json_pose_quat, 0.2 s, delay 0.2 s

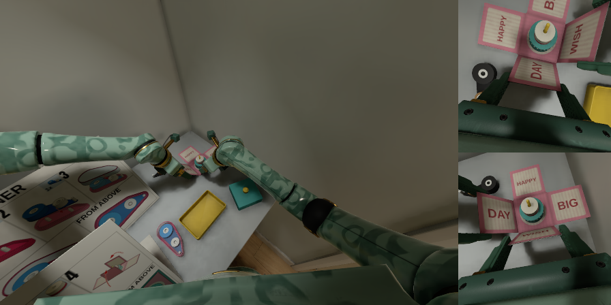R 516 43 72, 41 38 -83, 68 -73 0, 84. L 501 162 61, 25 -25 -94, -73 -68 -1, 83. Base. Camera 133 -6 597, 64 -5 -77, -8 -100 0
{"right": {"position": [0.516, 0.043, 0.072], "rotation": [0.106, -0.890, -0.352, -0.271], "gripper": 0.084}, "left": {"position": [0.501, 0.162, 0.061], "rotation": [0.067, 0.903, -0.391, 0.165], "gripper": 0.083}, "base": [0.000, 0.000, 0.000]}

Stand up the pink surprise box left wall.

{"right": {"position": [0.547, 0.073, 0.071], "rotation": [0.105, -0.889, -0.352, -0.273], "gripper": 0.081}, "left": {"position": [0.501, 0.162, 0.060], "rotation": [0.066, 0.902, -0.394, 0.163], "gripper": 0.078}}
